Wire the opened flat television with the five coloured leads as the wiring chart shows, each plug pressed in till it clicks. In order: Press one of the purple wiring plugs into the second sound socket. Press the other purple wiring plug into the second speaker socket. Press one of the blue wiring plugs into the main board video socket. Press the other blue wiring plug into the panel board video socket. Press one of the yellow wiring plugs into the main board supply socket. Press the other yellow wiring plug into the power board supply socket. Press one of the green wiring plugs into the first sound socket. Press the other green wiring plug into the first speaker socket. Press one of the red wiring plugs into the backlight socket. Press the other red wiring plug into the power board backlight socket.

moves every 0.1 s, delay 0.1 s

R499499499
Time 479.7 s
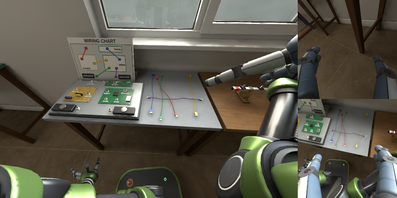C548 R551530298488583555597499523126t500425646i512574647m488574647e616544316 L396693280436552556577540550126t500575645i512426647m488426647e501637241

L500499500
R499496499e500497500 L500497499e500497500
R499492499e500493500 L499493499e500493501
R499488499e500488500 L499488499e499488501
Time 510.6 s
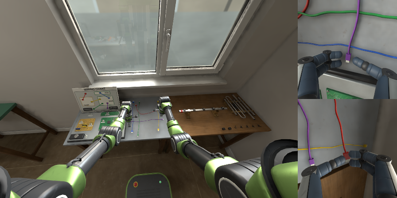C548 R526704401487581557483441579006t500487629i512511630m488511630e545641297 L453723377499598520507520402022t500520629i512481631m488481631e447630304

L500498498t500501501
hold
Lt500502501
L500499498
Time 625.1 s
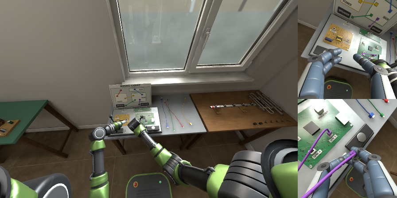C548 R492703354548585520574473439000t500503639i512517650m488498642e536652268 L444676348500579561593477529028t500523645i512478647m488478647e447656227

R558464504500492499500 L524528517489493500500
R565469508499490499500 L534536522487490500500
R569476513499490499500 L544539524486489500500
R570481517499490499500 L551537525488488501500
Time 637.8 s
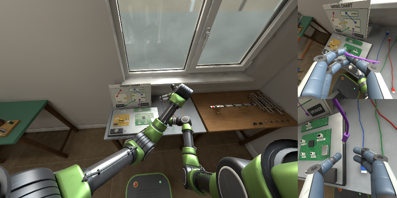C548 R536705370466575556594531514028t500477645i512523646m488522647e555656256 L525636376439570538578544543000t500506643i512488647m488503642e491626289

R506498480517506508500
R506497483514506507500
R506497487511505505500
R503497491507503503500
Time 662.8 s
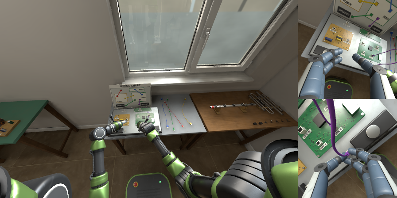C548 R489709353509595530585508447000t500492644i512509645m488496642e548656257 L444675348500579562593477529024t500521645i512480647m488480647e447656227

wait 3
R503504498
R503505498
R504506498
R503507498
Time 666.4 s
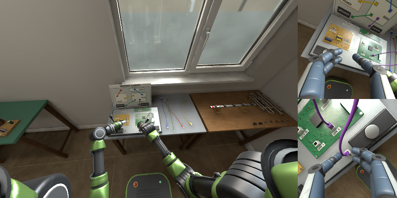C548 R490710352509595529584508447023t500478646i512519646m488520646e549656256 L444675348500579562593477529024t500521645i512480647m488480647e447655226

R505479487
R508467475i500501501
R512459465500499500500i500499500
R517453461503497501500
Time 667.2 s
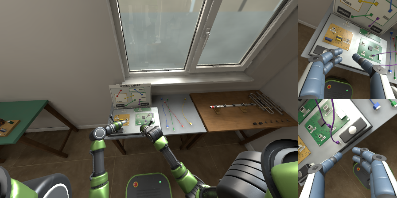C548 R498687337504592539589514457024t500479646i512521647m488520647e560656239 L444675348500579562593477529024t500521645i512480647m488480647e447656227

R512470494516483501500
R510474499516484501500
R508479502515486501500
R507483503514489500500
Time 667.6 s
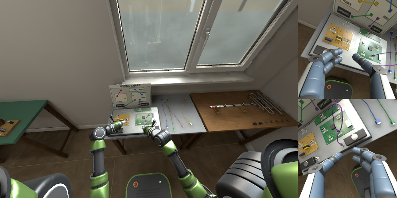C548 R501678337495585553595521476024t500479646i512521647m488520647e564654231 L444675348500579562593477529024t500521645i512480647m488480647e447656227

R506487503512492500500
R504491502508495500500
hold
hold
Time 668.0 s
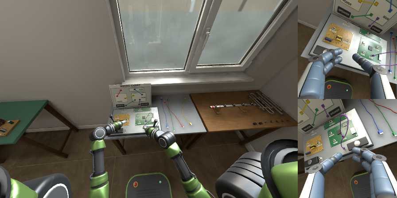C548 R502675338491579561596523485024t500479646i512521647m488520647e565653227 L443675348500579562593477529024t500521645i512480647m488480647e447656227

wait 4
R500500499
R499501499
hold
hold
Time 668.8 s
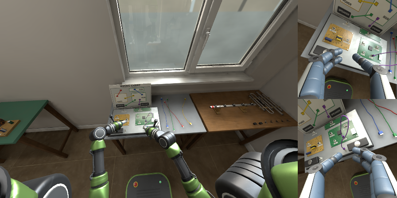C548 R502675338490579561596523486024t500479646i512521647m488520647e565653227 L444675348500579562593477529024t500521645i512480647m488480647e447656227

hold
B500499500
B501490500
R501499499 B503476501
B505463502
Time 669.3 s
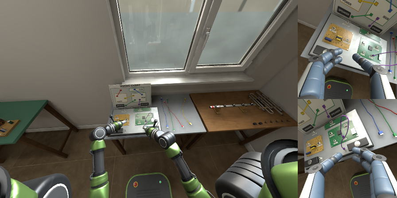C547 R503675338491578561596522486024t500479646i512521647m488520647e569653228 L445675348501579562593477529024t500521645i512480647m488480647e451656227

B505460502
B504467501
B502483500
hold
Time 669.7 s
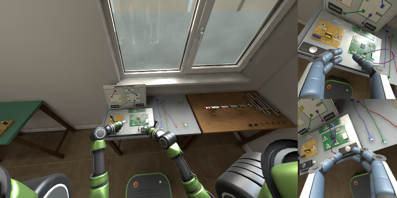C548 R501676337490579561596524486024t500479646i512521647m488520647e562653227 L442675347500579562593478529024t500521645i512480647m488480647e444655226

hold
hold
hold
hold
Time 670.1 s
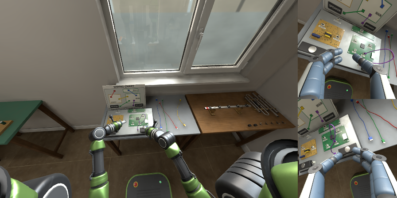C548 R502675338491578561596522486024t500479646i512521647m488520647e567653228 L444676348501579562593477529024t500521645i512480647m488480647e449656227

hold
hold
hold
hold
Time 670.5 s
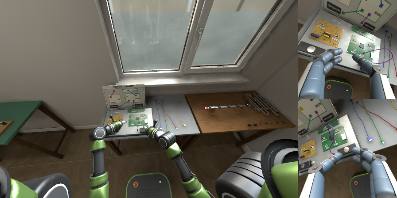C548 R502675338490579561596523486024t500479646i512521647m488520647e564653227 L443675348500579562593477529024t500521645i512480647m488480647e446656227

hold
hold
hold
hold
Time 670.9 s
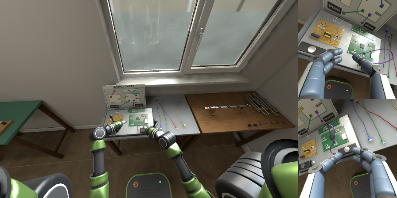C548 R502675338490579561596523486024t500479646i512521647m488520647e566653227 L444675348500579562593477529024t500521645i512480647m488480647e447656227

Rt500494502i500506502m500507502
Rt500477505i500522505m500523505
Rt500462503i500540502m500541502
Rt500456498i500543498m500543498
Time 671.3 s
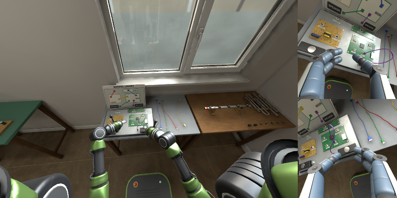C548 R502675338490579561596523486040t500471648i512528650m488528649e565653227 L444675348500579562593477529024t500521645i512480647m488480647e447656227

Rt500468495i500532495m500532495
hold
hold
hold
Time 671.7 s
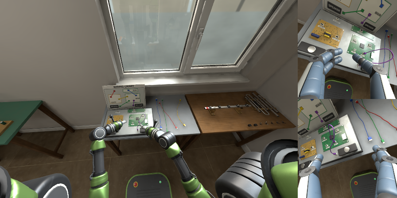C548 R502675338490579561596523486126t500427646i512572647m488572647e565653227 L443675348500579562593477529024t500521645i512480647m488480647e447656227

R506500505498498497500t500503500i500498500m500497500
R513502512495496494500t500511500i500489500m500489500
R523506520492492490500t500511500i500489500m500489500
R531510526488489488500t500510499i500490499m500490499
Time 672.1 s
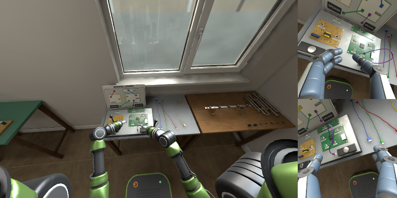C548 R504676340492580559597519487115t500433646i512566647m488566647e562654231 L443675348500579562593477529024t500521645i512480647m488480647e447656227

R537513533486487487500t500510499i500490499m500490499
R540517540484488489500t500511500i500489500m500489500
R539524544482491492500t500512500i500488500m500488500
R536533546480495494500t500512498i500488498m500488498
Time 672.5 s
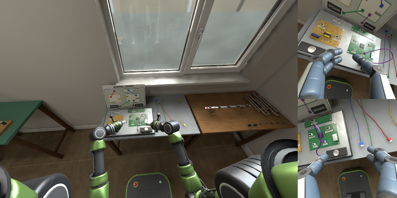C548 R515681350496589546600506498089t500446646i512553647m488553647e554656246 L444675348500579562593477529024t500521645i512480647m488480647e447656227

R531544539477498496500t500512493i500488493m500488493
R527552530476499497500t500513487i500487487m500487487
R521555518476500498500t500512487i500488487m500488487
R515553509478500499500t500511491i500489491m500489491
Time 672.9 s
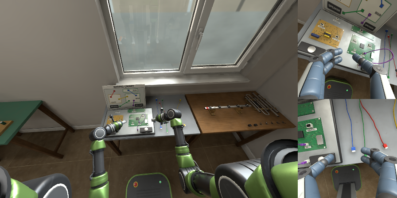C548 R525695361499597523600501501055t500463636i512535637m488535637e552655266 L444675347500579562593477529024t500521645i512480647m488480647e447655226

R509545502481500499500t500510496i500490496m500490496
R505536498485500499500t500503498i500499499m500499499
R503523497t500504499i500497499m500497499
R501512497t500507497i500495498m500495498
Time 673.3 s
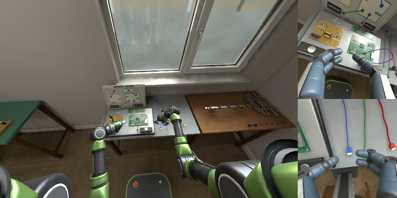C548 R528709362500600503600500501037t500472630i512527631m488527631e552652275 L444675347500579562593477529024t500521645i512480647m488480647e447655226

Rt500513494i500489496m500490496
Rt500502500i500499500m500499500
Rt500496503m500502502
Ri500504502
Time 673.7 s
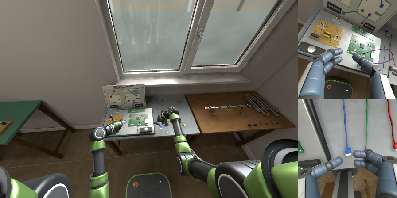C548 R528711362500600500600500501021t500482626i512520628m488520628e552652275 L444675347500579562593477529024t500521645i512480647m488480647e447655226

R501501499
R502511495500497500500t500499500
R504522491500494500500
R504529491500493500500
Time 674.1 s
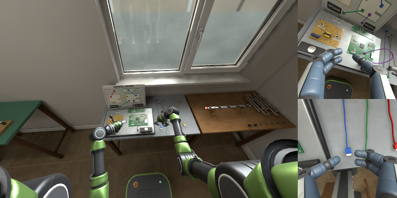C548 R528713361500600500600500502030t500476630i512523630m488523631e552652275 L444675347500579562593477529024t500521645i512480647m488480647e447655226

R503528494
R502520497500498500500
hold
hold
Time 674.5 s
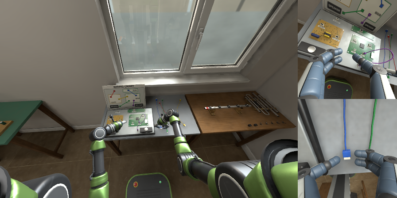C548 R529720360500600500600500507030t500476629i512523630m488523631e552652275 L444675347500579562593477529024t500521645i512480647m488480647e447655226

hold
hold
hold
R500502499
R500504499
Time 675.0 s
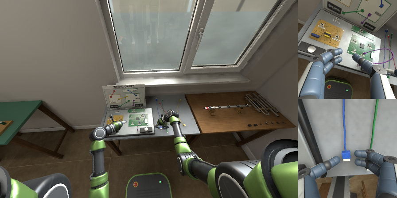C548 R529722359500600500600500507030t500476629i512523630m488523631e552652275 L444675347500579562593477529024t500521645i512480647m488480647e447655226

R500506499
R500505499
R500505499
R500505499
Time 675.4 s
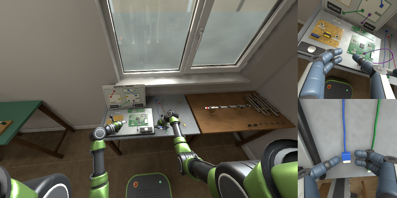C548 R529723359500600500600500507030t500476629i512523630m488523631e552652275 L444675347500579562593477529024t500521645i512480647m488480647e447655226

R500504499
R500499499
Rt500499501
hold
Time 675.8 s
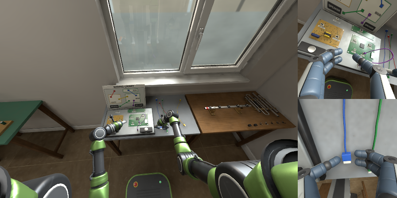C548 R529724360500600500600500507030t500476629i512523630m488523631e552652276 L444675348500579562593477529024t500521645i512480647m488480647e447655226

Rt500498501
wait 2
Rt500504501i500495500m500495500
Rt500505500
Rt500505500i500495500m500495500
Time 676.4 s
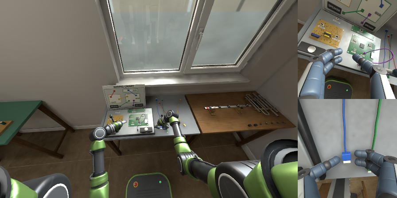C548 R529723359500600500600500507030t500476630i512523630m488523631e552652276 L444675347500579562593477529024t500521645i512480647m488480647e447655226

Rt500505500i500495500m500495500
Rt500505500i500495500m500495500
Rt500505500i500495500m500495500
Rt500501500i500500501m500495500
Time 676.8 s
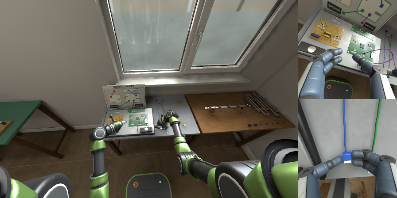C548 R529723359500600500600500507017t500482630i512516630m488516631e552652276 L444675347500579562593477529024t500521645i512480647m488480647e447655226

Ri500499500m500499500
Rt500504498i500497498m500498498
Rt500507496i500494497m500496497
Ri500495498
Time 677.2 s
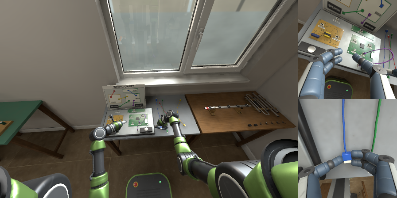C548 R529723359500600500600500507015t500483630i512515631m488514631e552652276 L444675347500579562593477529024t500521645i512480647m488480647e447655226

Rt500506497
hold
Rt500505498i500495498
hold
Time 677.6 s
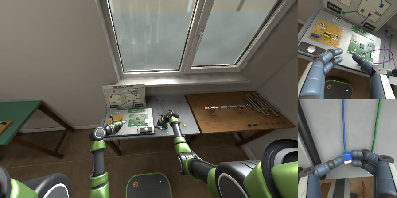C548 R529724359500600500600500507013t500484629i512515631m488514630e552652275 L444675347500579562593477529024t500521645i512480647m488480647e447655226

hold
R500496499 Lt500505500i500495500m500495500
R500492499 Lt500506500i500494500m500494500
R500487499
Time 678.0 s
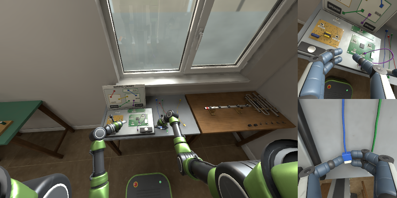C548 R529723359500600500600500507013t500484629i512515631m488514630e552652275 L444675347500579562593477529029t500524645i512478647m488478647e447655226

R500483499500499500500
R500479500501497498500
R500475500503494495500
R501468500505491491500
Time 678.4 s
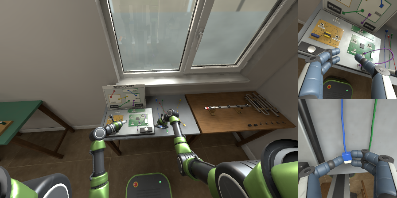C548 R529718359501600501600499509013t500484629i512515631m488514630e552653275 L444675347500579562593477529036t500527645i512474647m488474647e447655226

R503462499508489487500
R507461500510490484500
R511462502513492482500
R513463503515494481500t500506497i500494497m500495498
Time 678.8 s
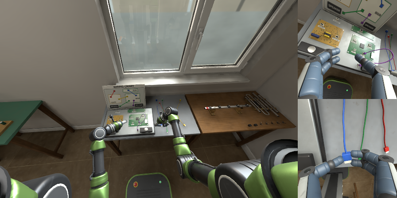C548 R531707360514599510597485518013t500484629i512515631m488514630e551653271 L444675347500579562593477529036t500527645i512474647m488474647e447655226

R514463503516495481500t500505497i500495497m500496498
R515462504517495481500t500506497
R515462503518495482500
R515461503518494482500t500505498
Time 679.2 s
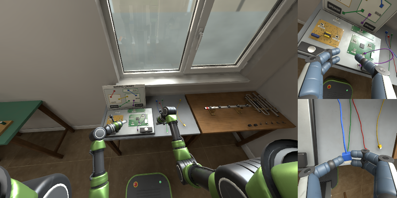C548 R535697361529592526592465520013t500484629i512515630m488514630e550654267 L444675347500579562593477529036t500527645i512474647m488474647e447655226

R515461501517493482500
R515460501517492482500
R515461500516492481500
R514461500516491481500
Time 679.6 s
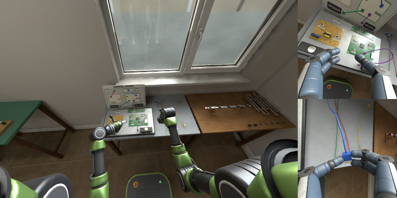C548 R540683363544576547580443517013t500484629i512515630m488514630e551656259 L444675348500579562593477529036t500527645i512474647m488474647e447655226

R513462499515490481500
R512463499514489481500
R511464498513489481500
R510466498511488480500
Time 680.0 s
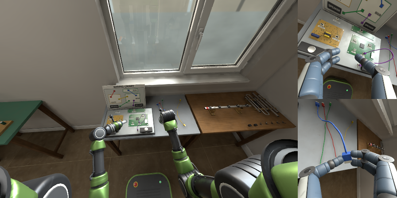C548 R544673364552560561567428515013t500484629i512515630m488514630e552656255 L444675348500579562593477529036t500527645i512474647m488474647e447655226

R509467498510488480500
R508469499510487479500
R507471499509487479500
R506473499508487479500
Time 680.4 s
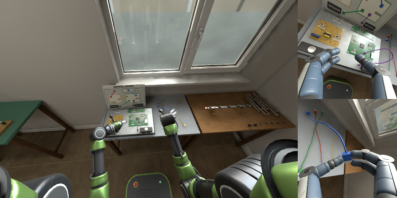C548 R548661364553539575546412513013t500484629i512515630m488514630e554656248 L444675348500579562593477529036t500527645i512474647m488474647e447655226

R504475498507487479500
R503477498506487479500
R501479499505486478500
R500482499504486478500
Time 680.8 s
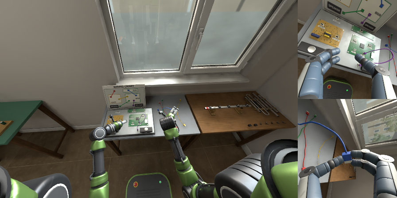C548 R549654364549523584526404511013t500484629i512515630m488514630e555656245 L444675348500579562593477529036t500527645i512474647m488474647e447655227

R499484499503486478500
R498486498502487478500
R497488498502487479500 L502499499
R496490499502488481500 L512496501501501500500
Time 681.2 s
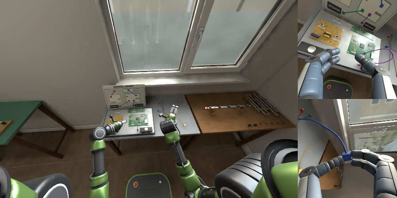C548 R548648364539508592498401510013t500484629i512515630m488514630e557656240 L444675348500579562593477529036t500527645i512474647m488474647e447655227

R496493499501490483500 L524493504501503500500
R497495499501492486500 L541489508503505500500
R498495500500494489500 L554485511504507500500
R498492507 L563482513506508500500
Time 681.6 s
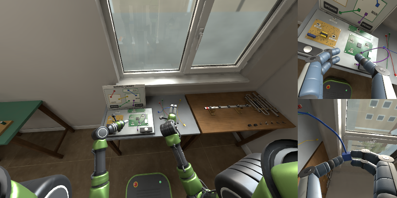C548 R547645364529501596479402507013t500484629i512515630m488514630e559656237 L451673350502578563594477526036t500527645i512474647m488474647e445656227

R497487515 L568481514507509500500
R496483524 L570485515508510500500
R496482530 L570489515508510500500
R496482532 L571494514507510500500
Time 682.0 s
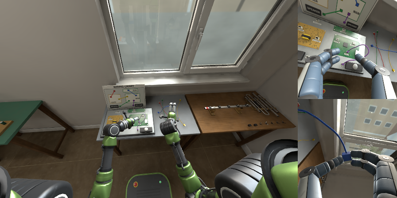C548 R546642369527500596475403507013t500484629i512515630m488514630e555656244 L472668355507573568596476515036t500527645i512474647m488474647e443656233

R496483532 L572498513506510499500
R497484528 L572502512505510499500
R497486525 L572506512505509499500
R497486520 L570513513504507498500
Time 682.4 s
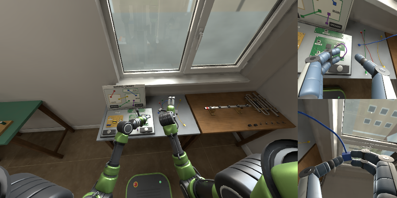C548 R545637379527500596475403507013t500484629i512515630m488514630e551656254 L494668359514569571597476504036t500527645i512474647m488474647e444656240

R498485516 L567520514504506497500
R498484511 L562530513503506496500
R499482507 L557540510503507497500
R499480503 L548550507503508498500
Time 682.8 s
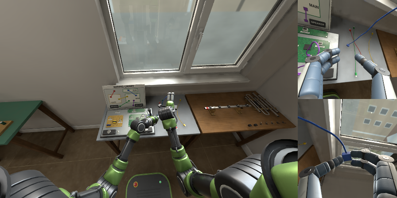C548 R544632384527500596475403507013t500484629i512515630m488514630e549655260 L515674363521566572596473496036t500527645i512474647m488474647e448656248

R500478500 L540558505503507499500
R500476499 L527561504503505499500
R500475499 L517560503502502500500
R500474499 L506552502502500501500
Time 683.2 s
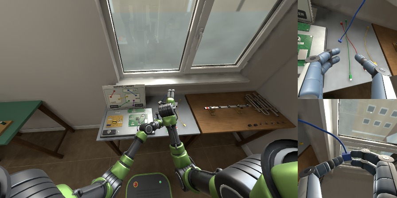C548 R544626385527501596475403507013t500484629i512515630m488514630e548655264 L528691366527563573595472489036t500527645i512474647m488474647e452655253

R499475499 L501542501501499502500
R499482499 L498527500
L498514499500499501500
hold
